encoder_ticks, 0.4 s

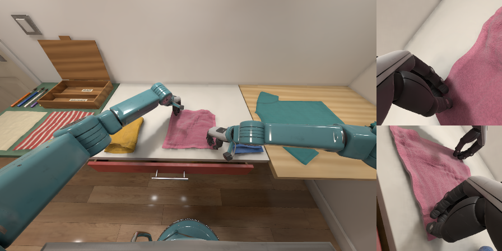R joints 82 47 -99 118 37 -51 54, 470 -114 129, 1 1 -100, 82 58 1, 7, tips 16 37 124, 21 59 126, 4 59 126. L joints 75 11 -70 55 43 -54 33, 684 65 129, 0 0 -100, -97 26 0, 8, tips 16 -36 125, 21 -59 126, 4 -58 126. Torso joints 243. Base. Head 0 50. Camera 171 0 625, 64 0 -77, 0 -100 0
2978,2582,926,3396,2473,1472,2661,7,16,37,124,21,59,126,4,59,126,2902,2170,1246,2676,2533,1433,2419,8,16,-36,125,21,-59,126,4,-58,126,243,0,0,2048,2047,2617

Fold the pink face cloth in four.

2975,2583,924,3396,2472,1473,2661,10,15,33,125,21,58,126,3,59,126,2901,2172,1247,2669,2536,1437,2411,10,15,-35,124,21,-60,126,3,-59,126,243,0,0,2048,2047,2617
